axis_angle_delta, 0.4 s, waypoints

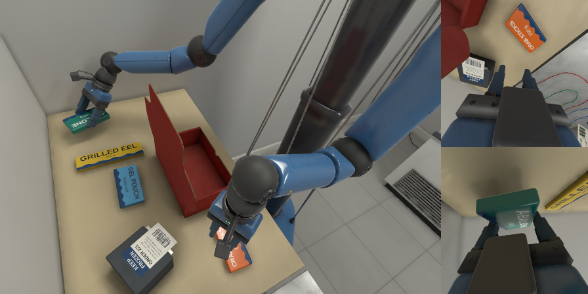R 553 -554 932, 64 4 -76, -7 100 0, 75. L 498 111 1029, 10 -3 -99, -24 97 -5, 40. Base. Camera 690 214 1559, -52 -43 -74, -73 67 12

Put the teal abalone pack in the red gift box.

right position: 0.2 4.8 4.9; rotation: 0.07 0.11 0.99 5.2; gripper: 6.9
left position: 0.4 -2.3 0.7; rotation: -0.54 0.38 0.75 22.2
base: 0.1 -0.1 0.0
